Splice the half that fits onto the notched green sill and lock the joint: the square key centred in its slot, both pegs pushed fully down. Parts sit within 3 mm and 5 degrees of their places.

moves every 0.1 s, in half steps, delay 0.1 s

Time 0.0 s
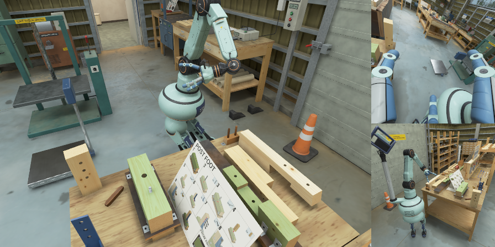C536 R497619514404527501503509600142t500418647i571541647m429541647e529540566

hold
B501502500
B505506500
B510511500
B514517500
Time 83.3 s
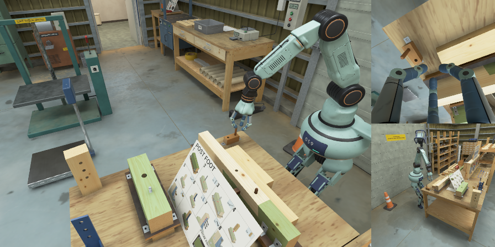C536 R568669481490599496449491414028t500478647i519511647m481511647e639550482

R503508584507510488500
R503518555505506491500
R501526526
R500518506
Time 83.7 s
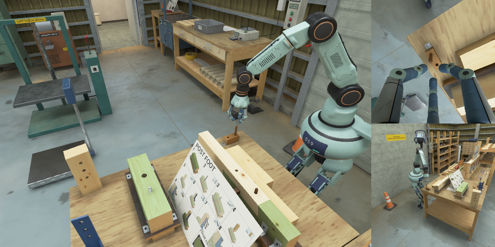C536 R569671498500600499443499418028t500478647i519511647m481511647e635553488

hold
R500500500
hold
hold
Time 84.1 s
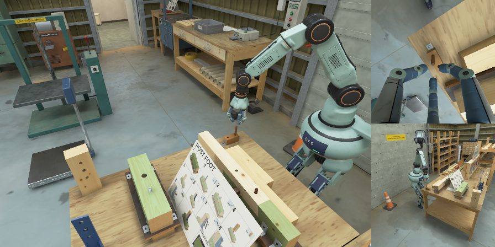C536 R569674499500600500443500418028t500478647i519511647m481511647e633554488

hold
R500516500
R500534500
R499542502
R499542502
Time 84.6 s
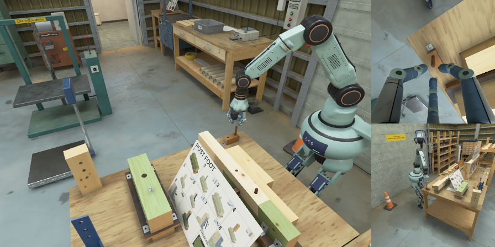C536 R569677499500600500443500418028t500478647i519511647m481511647e631556488

R500538500500502500500
R501532498
R500518500500500500500
R500506500
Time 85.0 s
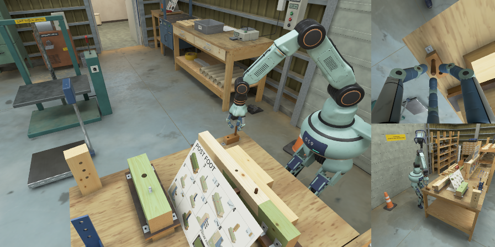C536 R569685499500600500442500418028t500478647i519511647m481511647e627560489

hold
Rt500505500i495497500m504497500
hold
Rt500505500i495497500m504497500
Rt500505500i495497500m505497500
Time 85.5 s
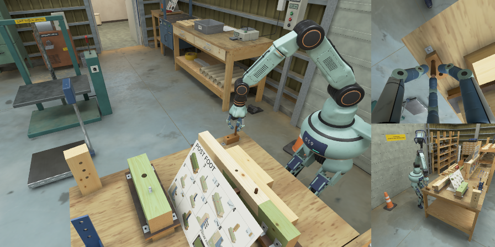C536 R569686499500600500442500418024t500480647i517510647m483510647e627560489

Rt500505500i495497500m505497500
Rt500505500i495497500m505497500
Rt500505500i494497500m505497500
Rt500501500i498499499m502499499
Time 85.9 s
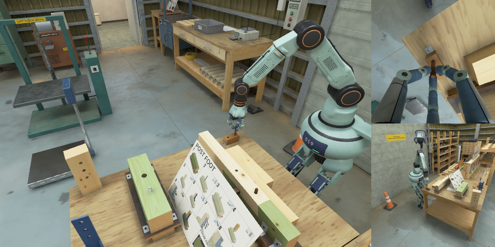C536 R569686499500600500442500418011t500487647i511507647m488506647e627560489

Rt500506496i491494494m509495494
R500502500t500512493i483490488m517491489
Rt500516491i479488485m521489486
Rm520489487
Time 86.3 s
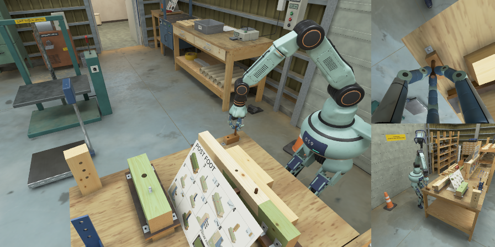C536 R569686499500600500442500418007t500488646i510505647m490505646e627560489

hold
hold
R500482500
R500464500
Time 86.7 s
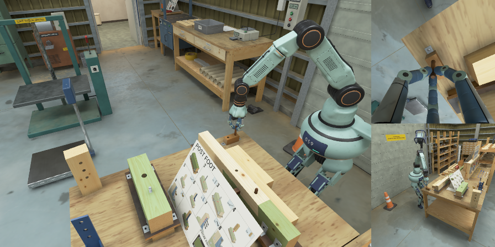C536 R569686499500600500442500418006t500489646i509505646m490505646e627560489

R500450500
R500440500
R498424495
R497412486500498500500
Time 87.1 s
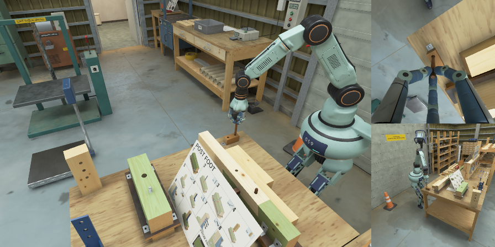C536 R569674499500600500442500418006t500489646i509505646m490505646e632556488

R491412467500494500500
R486420446500490500500
R481434429501488498500
R479446418501486498500
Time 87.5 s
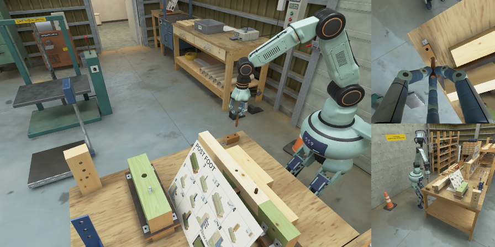C536 R567656490499600500447500415006t500489646i509505646m490505646e640549485

R476456408498484499500
R477466406498484499500
R477476402500484500500
R475482399500484500500
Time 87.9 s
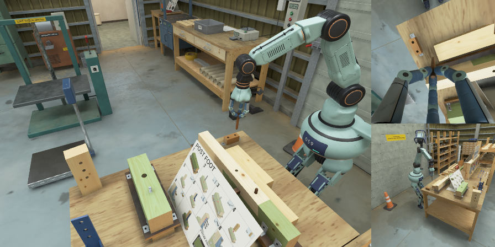C536 R562646471500600500457501410006t500489646i509505646m490505646e641550479

R475492401498482499500
R475500401497482501500
R475506399497482501500
R477508400500484500500
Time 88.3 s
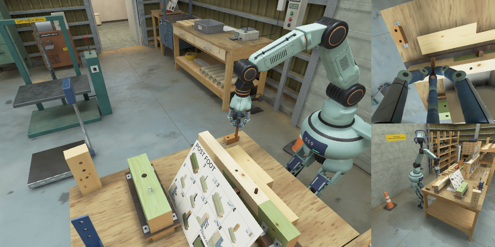C536 R556645449500600500470500405006t500489646i509505646m490505646e636555471

R477510400500484500500
R475510401497482501500
R475510406497484501500
R479510413497486501500
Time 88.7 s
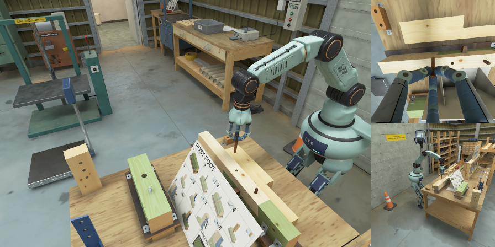C536 R551647427500600500482501402006t500489646i509505646m490505646e629564461

R484508432499488502500
R490504458500492500500
R496502482
hold
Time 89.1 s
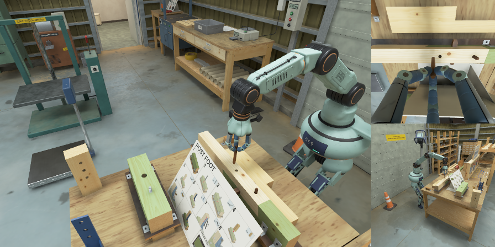C536 R548648414500600501490501401006t500489646i509505646m490505646e624574453

R500500500
hold
hold
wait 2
R504504489
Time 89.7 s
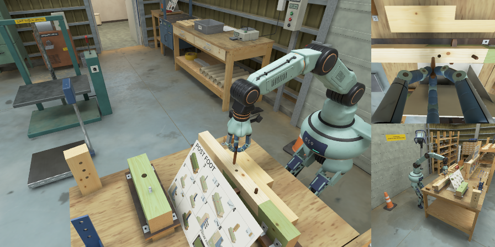C536 R548648414500600500490500401006t500489646i509505646m490505646e624574453

R510510478499500502500
R511512476
R509512482
R504516489
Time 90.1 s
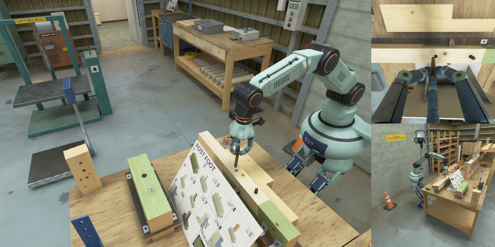C536 R549650410499600500489500401006t500489646i509505646m490505646e624574451

R501518496498500499500
R501518498
R500514500
R500508500
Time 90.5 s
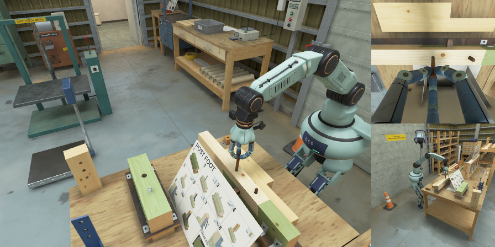C536 R550654409500600499489499401006t500489646i509505646m490505646e624575451

hold
hold
R500514500t500515491i480490487m519490487
R500532500
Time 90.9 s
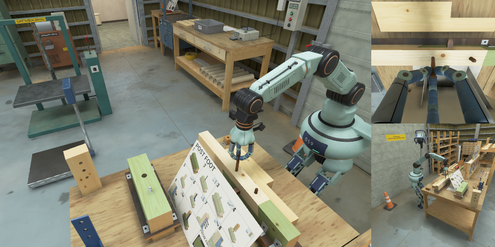C536 R550655409500600499489499401006t500489646i509505646m490505646e624575450

R500544500
R500544500
R500546500
R500544500
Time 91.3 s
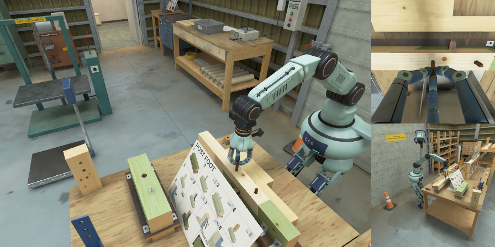C536 R550662409500600499489499401006t500489646i509506646m490505646e623577450

R498536499
R500526500
R500520500
R500516500
